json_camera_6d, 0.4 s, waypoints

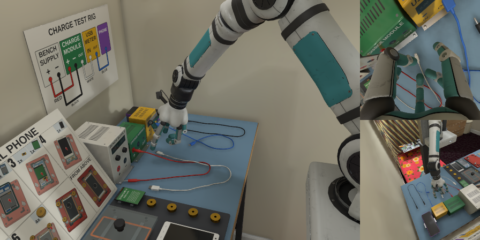R -54 64 1071, -29 77 57, 90 42 -10, 25, tips 0 -23 138, 55 -15 155, 11 16 132, -11 16 132, -56 -18 155. Base. Camera 647, -4 -87 -50
{"arm": {"position": [-0.054, 0.064, 1.071], "rotation": [0.311, -0.482, 0.819, 0.904, 0.417, -0.098], "gripper": 0.025, "thumb": [0.000, -0.023, 0.138], "index": [0.055, -0.015, 0.155], "middle": [0.011, 0.016, 0.132], "ring": [-0.011, 0.016, 0.132], "little": [-0.056, -0.018, 0.155]}, "base": [0.000, 0.000, 0.000]}

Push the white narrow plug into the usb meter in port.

{"arm": {"position": [-0.065, 0.062, 1.059], "rotation": [0.433, -0.456, 0.778, 0.858, 0.472, -0.202], "gripper": 0.030, "thumb": [0.000, -0.026, 0.133], "index": [0.112, -0.037, 0.129], "middle": [0.013, 0.018, 0.132], "ring": [-0.013, 0.018, 0.132], "little": [-0.113, -0.037, 0.129]}, "base": [0.000, 0.000, 0.000]}
